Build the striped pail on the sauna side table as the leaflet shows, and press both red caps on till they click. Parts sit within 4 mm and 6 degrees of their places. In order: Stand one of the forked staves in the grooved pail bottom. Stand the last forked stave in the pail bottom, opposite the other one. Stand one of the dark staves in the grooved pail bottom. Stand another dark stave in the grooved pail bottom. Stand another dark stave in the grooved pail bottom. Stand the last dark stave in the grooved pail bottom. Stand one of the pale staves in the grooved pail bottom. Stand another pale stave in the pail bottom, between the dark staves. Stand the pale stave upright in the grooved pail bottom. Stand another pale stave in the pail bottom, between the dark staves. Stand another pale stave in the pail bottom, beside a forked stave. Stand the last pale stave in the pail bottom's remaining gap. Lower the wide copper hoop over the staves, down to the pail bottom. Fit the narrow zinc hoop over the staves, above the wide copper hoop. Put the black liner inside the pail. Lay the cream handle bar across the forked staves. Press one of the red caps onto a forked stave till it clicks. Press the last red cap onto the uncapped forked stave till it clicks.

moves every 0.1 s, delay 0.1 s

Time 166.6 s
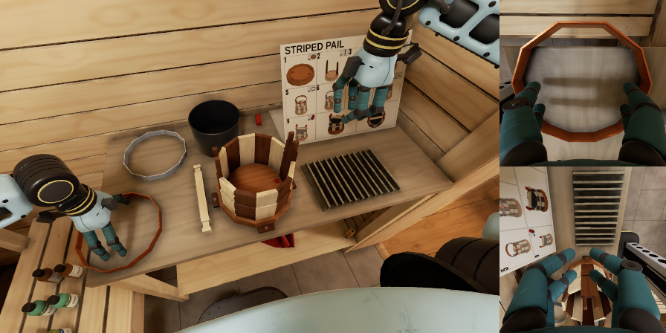C555 R549574339500600500525500403019t518482631i519517631m481518631r481483631e608537292 L413623295500600500475500597104t519559631i519439631m481439631r481561631e374554232 E485554

R428491473 L448480485500500498500t500488500i500512500m500512500r500488500
R423494471499500501500e460479531 L442490484t500488500i500511500m500512500r500488500
R422496471499500502500 L443498485500499498500t500489500i500511500m500511500r500488500
R423497471 L445503485t500488500i500511500m500511500r500488500
R424498471 L456507487t500488500i500511500m500511500r500488500
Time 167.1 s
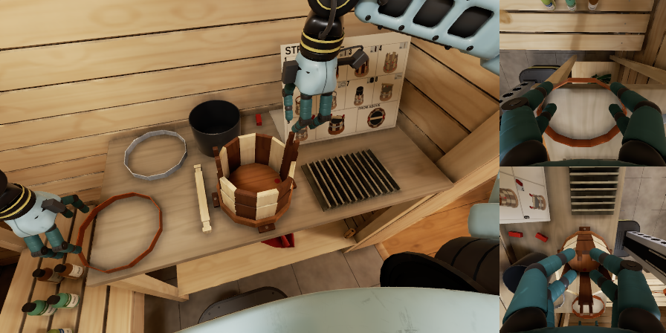C555 R520572329500600500525500403019t518482631i519517631m481518631r481483631e592529305 L393620290503600500474500597073t519543631i519453631m481454631r481546631e373551216 E485554

R424499471 L472512491500500500500t500488500i500511500m500511500r500488500
R423500471e436485519 L487512496t500488500i500511500m500511500r500488500
R423502471499500503500e433487514 Lt500488500i500511500m500512500r500488500
R424507471 Lt500488500i500512500m500512500r500488500
R426514471 L501500499t500494500i500512500m500512500r500488500
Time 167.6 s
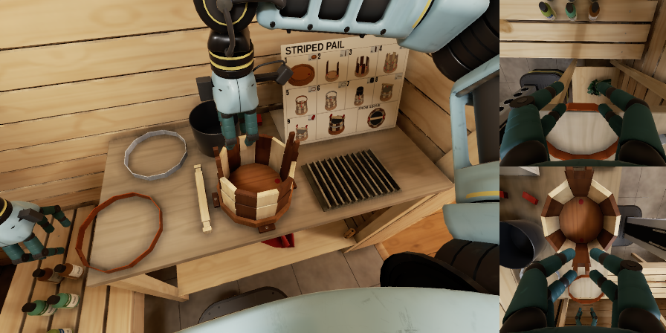C555 R488573318499600499525499403019t518482631i519517631m481518631r481483631e565523313 L385624288504600500474501597039t519524631i519469632m481470631r481529631e373551214 E485554

R429524472 Lt500494500i500513500m500511500r500493500
R432535474 Lt500497500i500506500m500506500r500494500
R440546477 Lt500499500r500498500
R449557481 Lt500491497i500512496m500513496r500486496
R460566485501500503500 Lt500499500i500503500m500502500r500498500
